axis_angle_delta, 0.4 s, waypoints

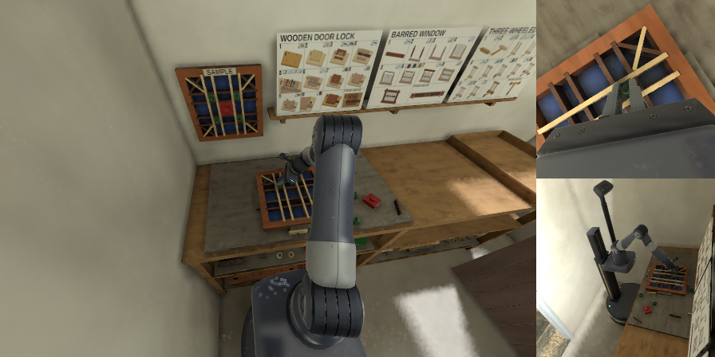R 601 -6 83, 20 48 -85, 96 -28 6, 14. Base. Head -8 48. Camera 20 142 769, 66 -10 -74, -15 -99 0

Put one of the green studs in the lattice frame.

position: 0.2 -0.2 -1.9; rotation: 0.68 0.72 0.14 4.1; gripper: 0.0
base: 0.0 0.0 0.0
